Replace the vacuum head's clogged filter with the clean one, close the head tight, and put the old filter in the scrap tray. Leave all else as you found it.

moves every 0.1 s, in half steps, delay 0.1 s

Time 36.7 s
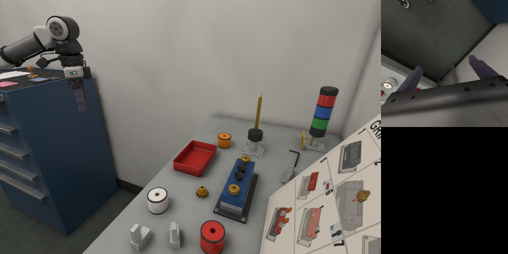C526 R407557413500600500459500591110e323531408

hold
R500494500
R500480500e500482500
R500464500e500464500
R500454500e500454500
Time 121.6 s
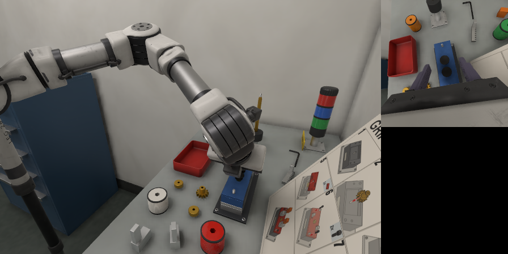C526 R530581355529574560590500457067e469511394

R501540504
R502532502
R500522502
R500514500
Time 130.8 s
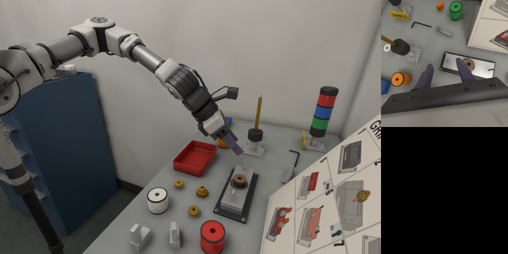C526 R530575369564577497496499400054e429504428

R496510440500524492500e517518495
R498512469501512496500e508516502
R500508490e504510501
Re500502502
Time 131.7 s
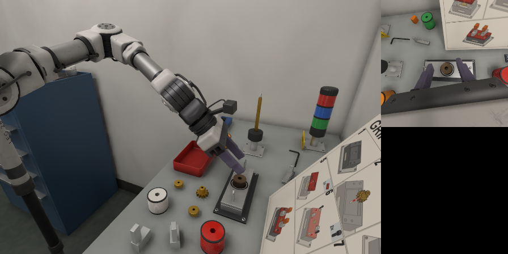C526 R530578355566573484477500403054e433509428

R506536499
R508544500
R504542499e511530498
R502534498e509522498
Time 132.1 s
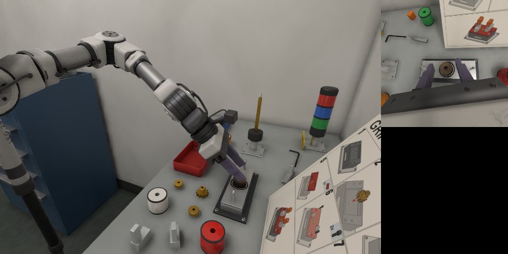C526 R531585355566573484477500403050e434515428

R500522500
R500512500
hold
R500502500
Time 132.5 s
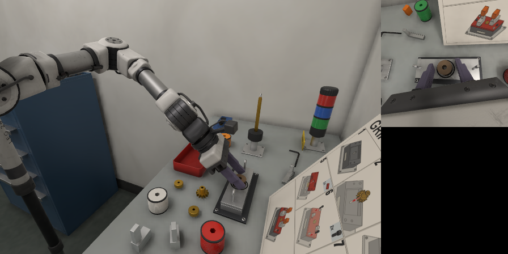C526 R531590355566573484477500403050e435518427

R500502500500500500460
R500502500500500500460
R500500500500500500460
hold
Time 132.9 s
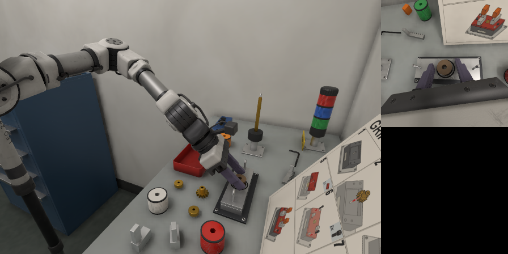C526 R531590355566573484477500403034e435519427

R500500500500500500466
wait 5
R500494500
R500490500
R500484500
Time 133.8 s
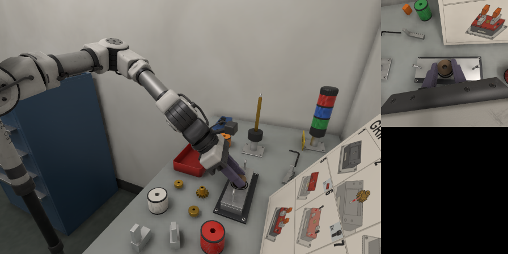C526 R532590355566573484477500403032e435518427

R500480500
R500480500
R500486500
hold
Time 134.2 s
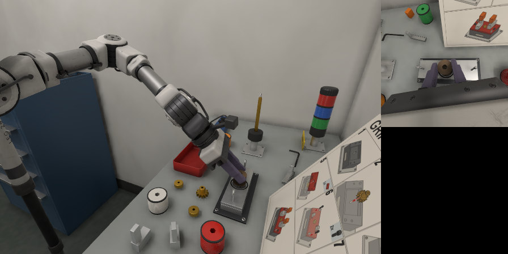C526 R531586355566573484477500403032e435516427

hold
hold
R500490500
R500480502
R491470513e485468501
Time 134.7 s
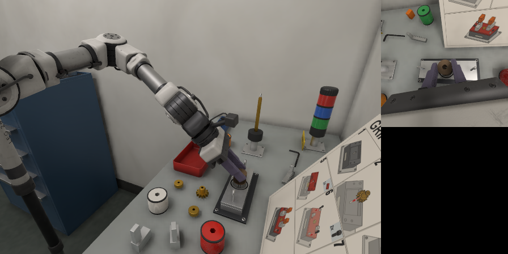C526 R531585355566573484477500403032e435515427

R480466527500498500500e467462510
R464474550500496500500e441466521
R447488571500496500500e419472527
R439496582500496502500
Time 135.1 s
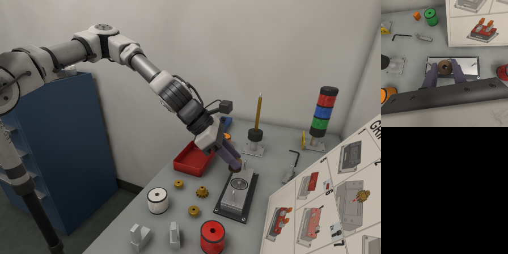C526 R527579361567573485479500402032e427508430

R436496585500494502500
R436498585500494502500
R438500584502494500500e405468505
R447508573502496500500
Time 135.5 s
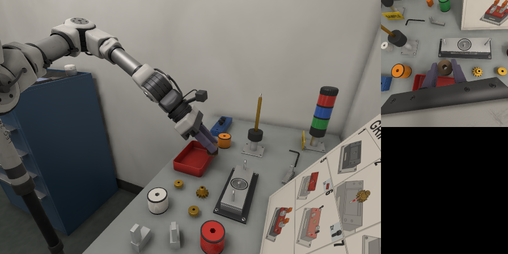C526 R512578381567574488483500401032e401501435

R458516557500498502500
R475520534500498502500
R489518514
hold
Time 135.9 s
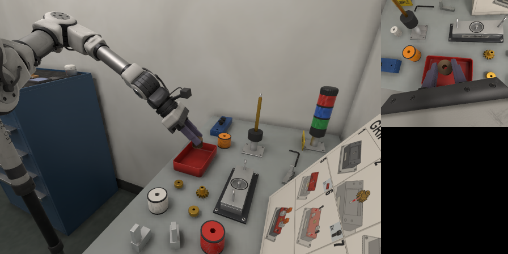C526 R504581391566574490485500401032e393500435

R500504502
hold
hold
R500506500
R498514500
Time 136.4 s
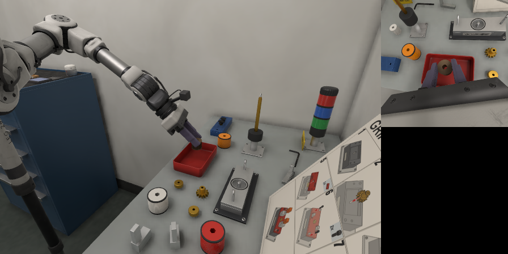C526 R504582391566574490485500401032e393502435

R498528502
R495538503e500538508
R498542502e498540510
R498538500e503538507
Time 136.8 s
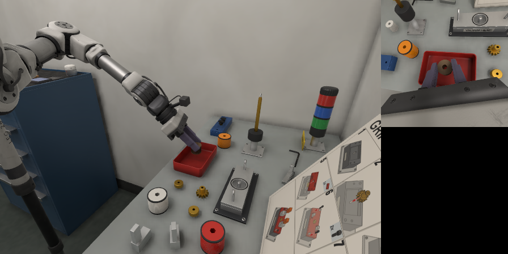C526 R504588392566574490485500401032e392507437

R500530500e503530505
R500522500e499526504
R500514500e500516502
R500508500e502508500
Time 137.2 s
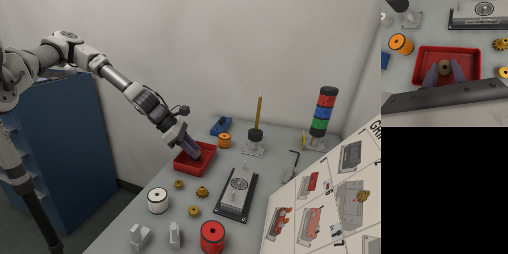C526 R503594392566574490485500401032e393514438

Re502500500
hold
hold
R500502500
R500504500
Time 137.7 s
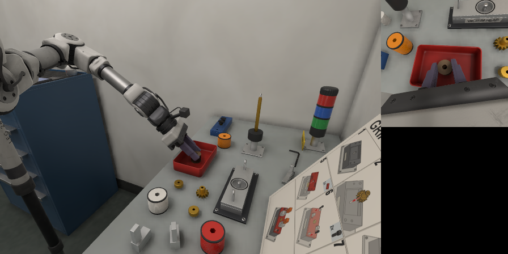C526 R503595392567574490485500401032e393515438

R500506500
hold
hold
R500506500500498502514
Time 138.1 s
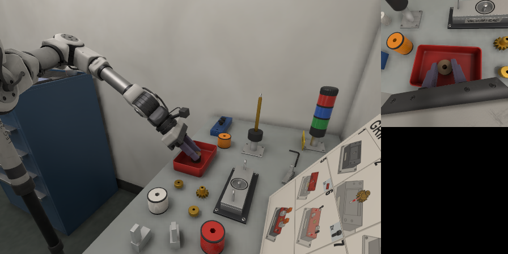C526 R503595392567574490485500401032e393515438

hold
hold
hold
R500500500
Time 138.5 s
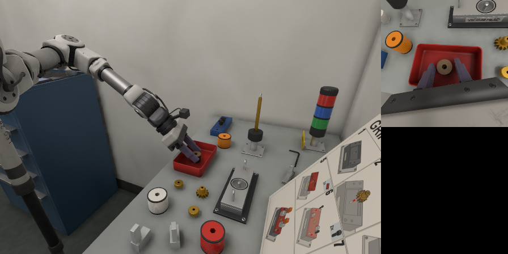C526 R503596392567574490486500401046e393516438

hold
hold
hold
R500490500
R500480502
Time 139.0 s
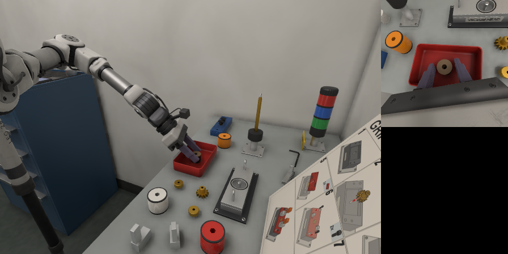C526 R503596392566574490486500401046e393516438

R505468507
R511458515500498500508
R525456529500494500500e515446489
R538460544500490502500
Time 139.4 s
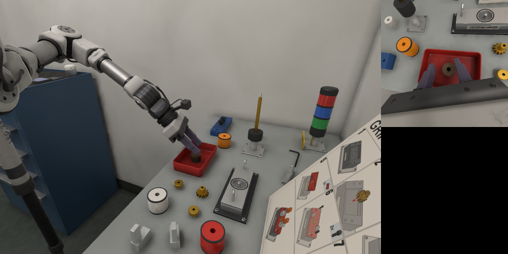C526 R505588394566574491487500401046e393509437

R549466559502484502500
R558474569502482502500
R560480575500482502500e538480491
R562480576500482500500e535502497
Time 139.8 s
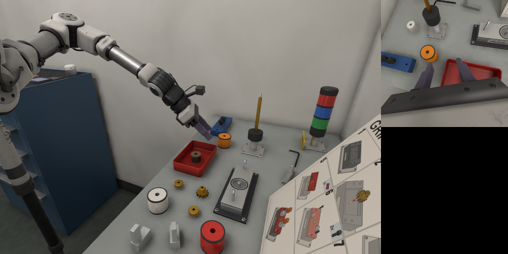C526 R518581409566575500500500400054e401499434

R562480576502482500500e532522502
R563482574502484500500
R565486564
R565490552500502502500
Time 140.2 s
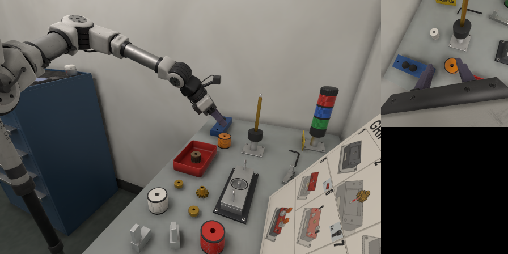C526 R530577423565575507510500401054e407502434

R566498536500516502500
R569504522502530502500
R571510512502538500500
R573510504500544498500
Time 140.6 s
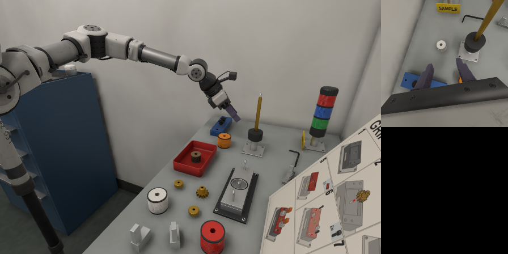C526 R545577429564577497495500400054e418509433

R571512504499544496500
R567514503499542496500
R555516503501536496500
R542516502501528494500
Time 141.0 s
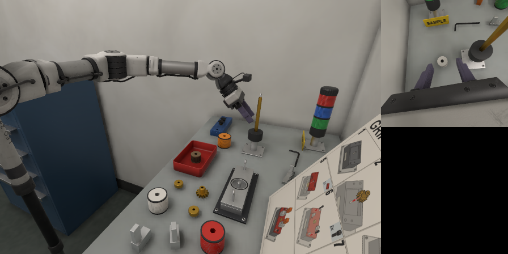C526 R561579430561575474461499408054e436530427

R526512501501518496500
R514510501500510498500
R506504501
hold
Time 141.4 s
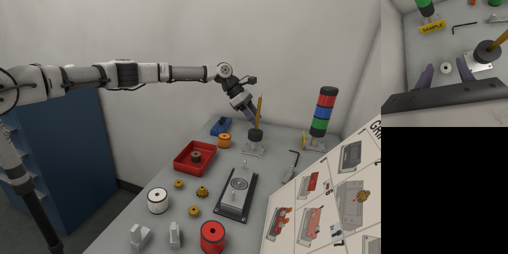C526 R565581430560573468453500412054e443534423

hold
R500500502
hold
R502506500500500500496
R506518499
R508534500
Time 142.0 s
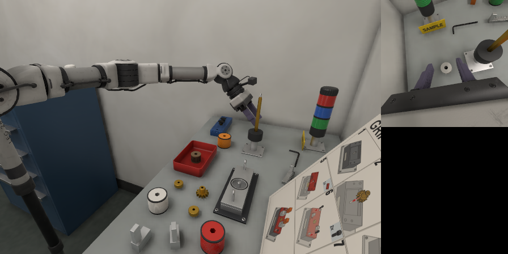C526 R565582430560573468453500412054e443534423

R511548498
R511550498
R506544499
R502532500
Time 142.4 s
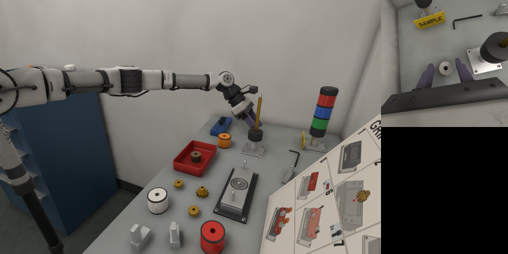C526 R567592430560573468453500412050e447540419

R500520500
R500510500
hold
hold
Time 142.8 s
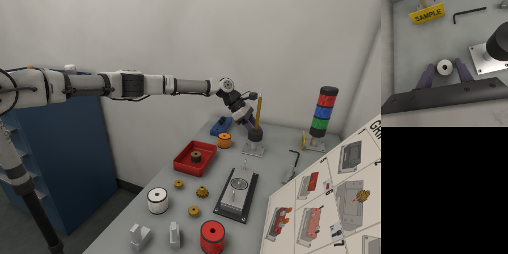C526 R567596430560573468453500412050e448541418

R500500500500500500460
R500500500500500500460
R500500500500500500460
hold
R500500500500500500466
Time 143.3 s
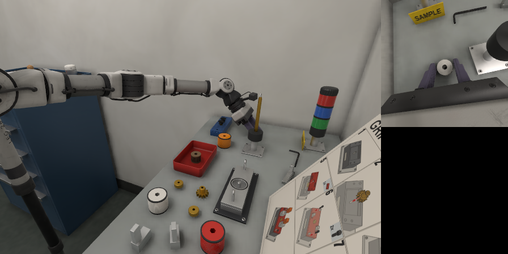C526 R567596430560573468453500412034e448542418

hold
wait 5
R500490502
R500478502
R496462501500498500500
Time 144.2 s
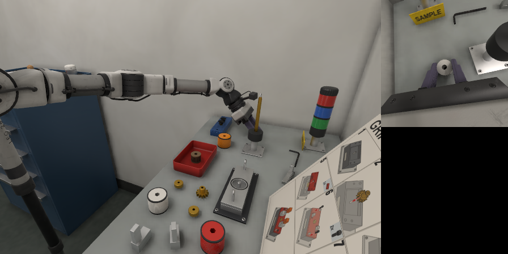C526 R567594430560573468453500412032e447540418

R490448500
R472442498500496500500
R454444497500492500500
R434454493500488502500
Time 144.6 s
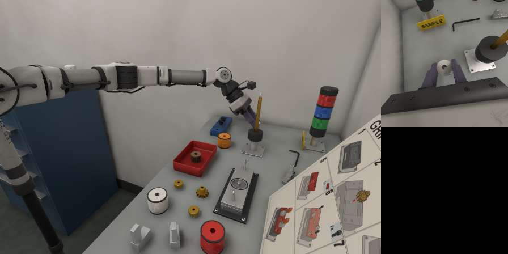C526 R561582430561573471457501410032e437533426

R424464485500488502500
R425476467500488502500
R431482449500490500500
R442488431498494500500
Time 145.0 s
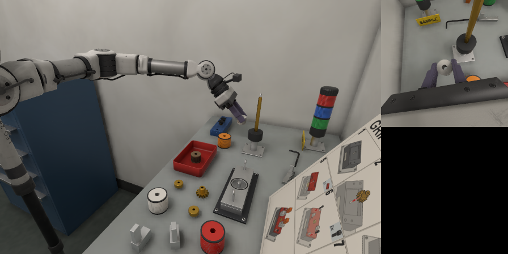C526 R547577425563574477465501406032e423526433

R451490419498494500500
R454494411
R454494411500496500500
R454494411500494500500
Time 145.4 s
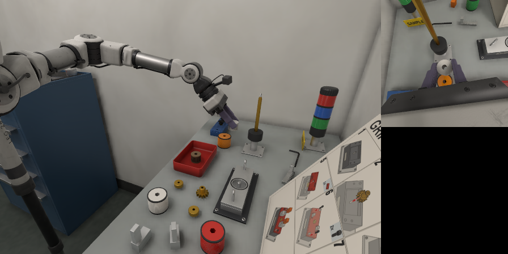C526 R535576405564574480469501405032e411512436

R459494410
R468498406498496502500
R478500404498496502500
R493504403498496500500
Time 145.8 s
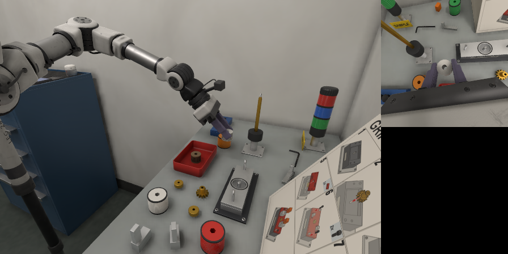C526 R528575385564574482472500404032e413502433

R505506401498496498500
R513510403498494498500
R517512405e566536485
R515518417500496498500e563532482
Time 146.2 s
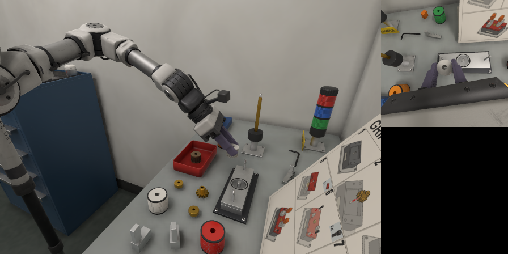C526 R529577367566573483475500403032e422507432

R511524437
R506530460
R504530480
R502524492
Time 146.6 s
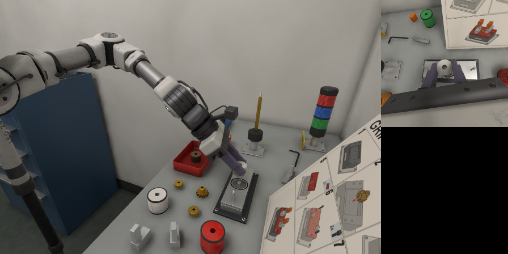C526 R531582355566573484477500403032e433514428

R500516498
R500510500
R500504502
hold
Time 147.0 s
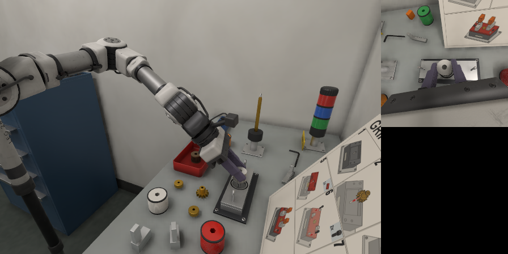C526 R531586355567573484477500403032e434518428

hold
hold
R500502500
R500506498
R500510498
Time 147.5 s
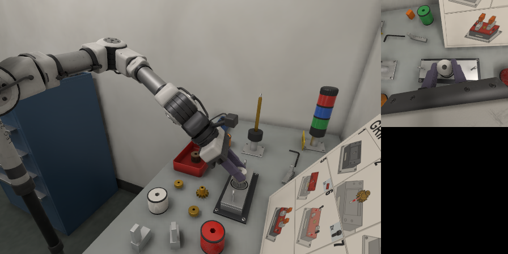C526 R531586355567573484477500403032e434518428

R500512500
R500514500
R500514500
R500514500
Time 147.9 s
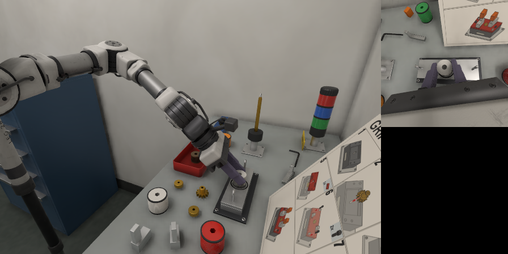C526 R532589355567573484477500403032e434521428

R498512500
R498508500
R498504500
hold
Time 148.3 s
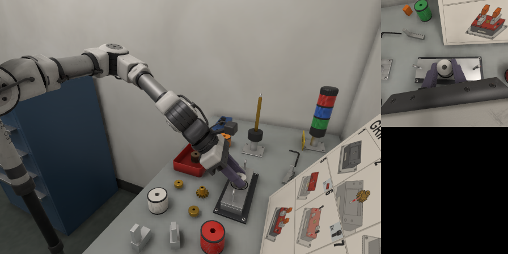C526 R532590355567573484477500403032e434523428

hold
R498500500500500502515
hold
hold
hold
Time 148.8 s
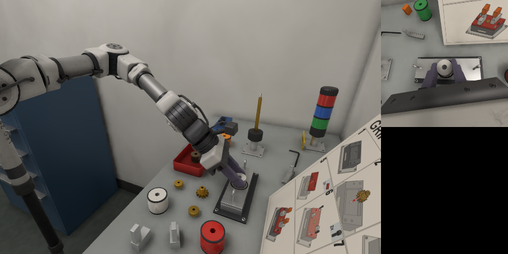C526 R532591355566573484477500403032e434523428

R498500500
hold
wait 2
R500486500e503484496
R502472502500498500500e500472498
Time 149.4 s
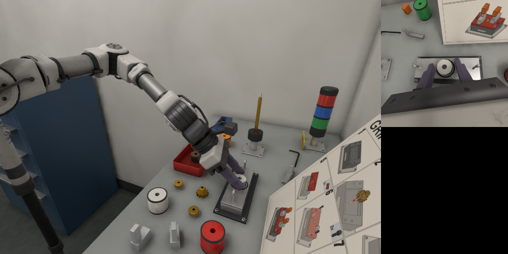C526 R531590355566573484477500403047e434521428

R501458515500494500500e491462502
R502452533499488504520e485458503
R502464562498476508500e478464506
R502484590498466510500e471474511
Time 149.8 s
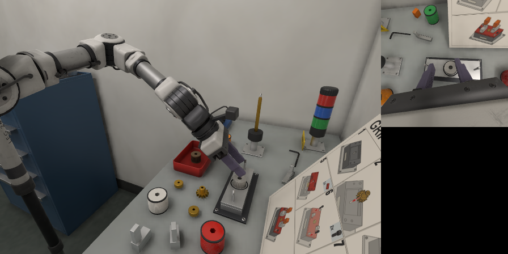C526 R531582359566574488483499401047e433515428

R503496609500458512500
R502500615500456512500
R503502617500454508500
R503502619501452506500e485492505
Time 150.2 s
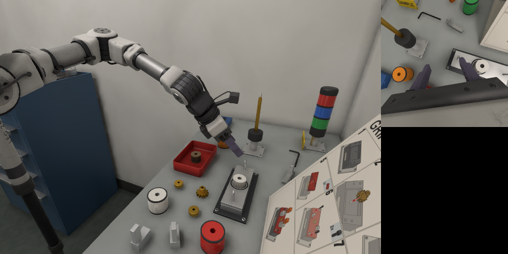C526 R532581383560580507514498401067e427511430

R501502616501452506500e489488502
R501500616503452505500
R499500616504452501500
R499500616504454499500
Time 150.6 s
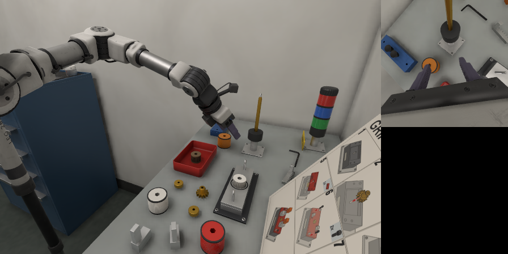C526 R532581408551581528548500412067e425510431

R499500616504454499500
R501500616507454497500
R502500615509454494500e515504495
R500500612510454492500
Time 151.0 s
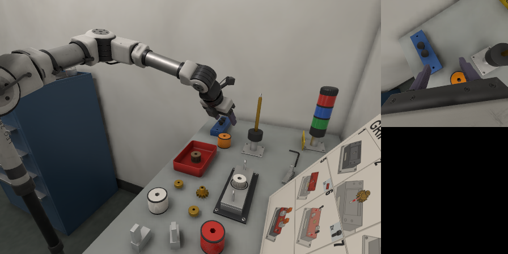C526 R532581433540579546575501434067e425512431

R499504596507460493500
R500512573507470495500
R500516543505484497500
R498516518503492496500
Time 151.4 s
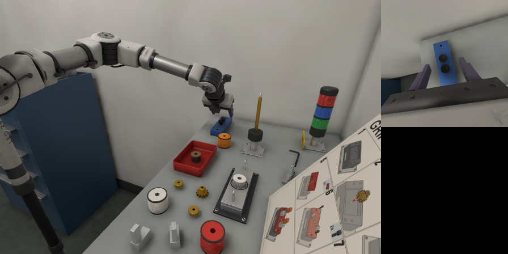C526 R532582451529575559590500456067e429514430

R499508504502498498500
hold
R502500500
hold
R500502500
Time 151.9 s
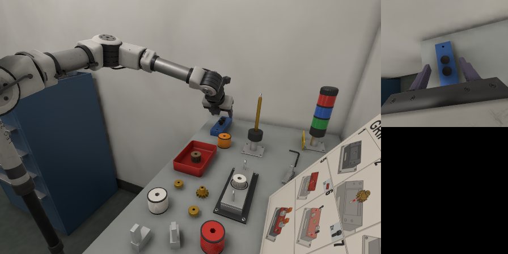C526 R532584453529574561590500457067e430516430

R502512502
R503524507
R505536507
R505544507
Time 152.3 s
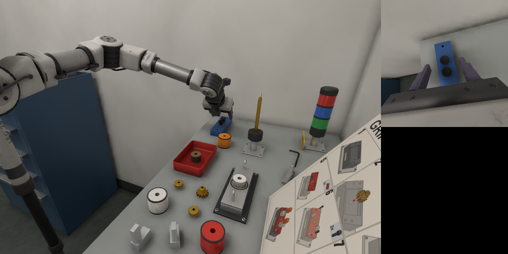C526 R533587454529574561590500457067e431519430

R505542505500502500500
R502534502
R500522500
R500514500
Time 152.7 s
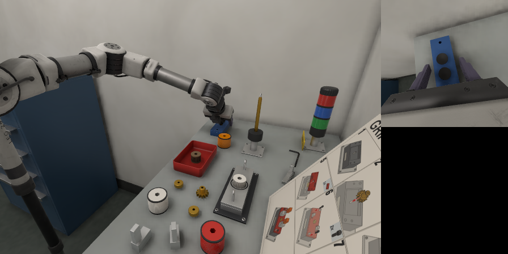C526 R533595455529574560590500456067e432523430

R500506500
R500502500
R500500500500500500460
R500500500500500500460
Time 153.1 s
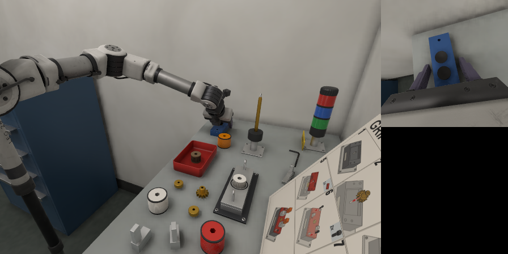C526 R534597455529574560590500456067e432524430

R500500500500500500460
R500500500500500500460
R500500500498500500460
R500500500498500500490
